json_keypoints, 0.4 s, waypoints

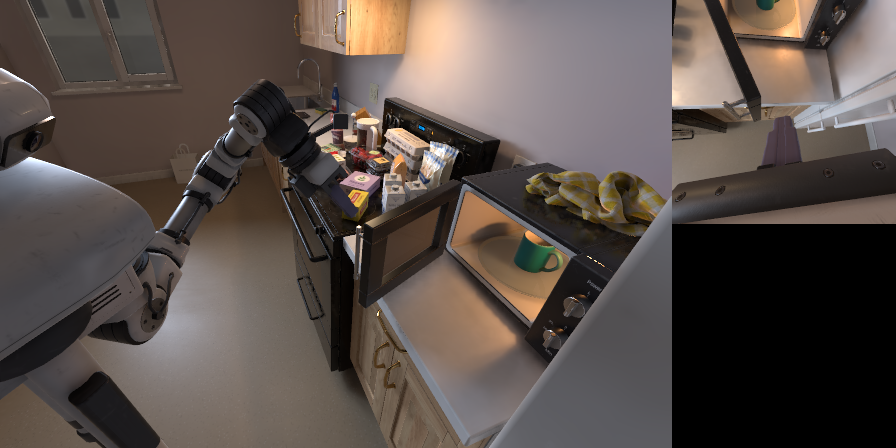R 509 -322 289, 28 -54 -79, -59 -74 30, 0. Camera 71 -498 577, 75 35 -56, 43 -90 1
{"arm": {"points": [475.5, -256.6, 384.0, 514.9, -314.5, 286.1, 503.0, -329.4, 292.2]}}

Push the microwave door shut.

{"arm": {"points": [589.6, -260.1, 350.4, 636.4, -306.9, 249.7, 626.0, -323.8, 254.8]}}
